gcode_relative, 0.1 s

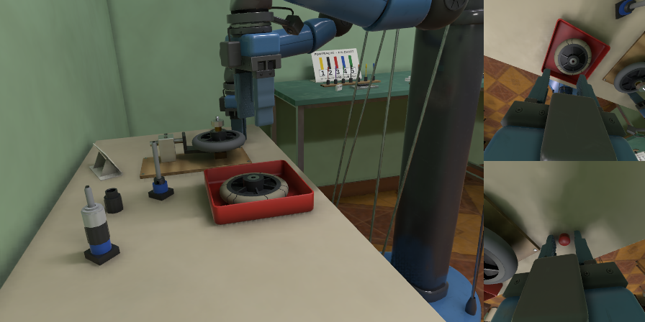R 376 -217 14, 0 0 -100, -57 -82 0, 38. L 500 129 165, 0 0 -100, 0 -100 0, 54. Base. Camera 754 642 298, -38 -86 -35, -90 42 -6

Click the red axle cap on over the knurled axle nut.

T1 G91 G1 X0.0 Y0.0 Z0.4 A0.0 B0.0 C0.0 S0.3
